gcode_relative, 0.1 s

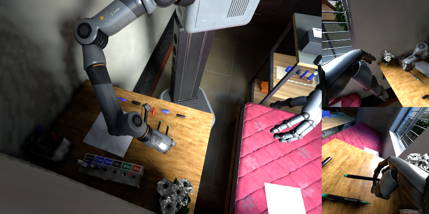R 456 -299 46, -13 13 -98, 67 74 1, 0, tips 18 35 107, 25 55 109, 6 44 68, -13 41 60. L 523 46 265, -21 -60 -77, -83 52 -18, 96, tips 17 13 122, 29 -106 123, 6 -107 125, -18 -107 121. Base. Camera 686 -356 754, -50 10 -86, 21 98 -1

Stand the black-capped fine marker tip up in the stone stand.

T1 G91 G1 X2.3 Y-10.2 Z10.1 A0.3 B-4.3 C-0.6 S0.1
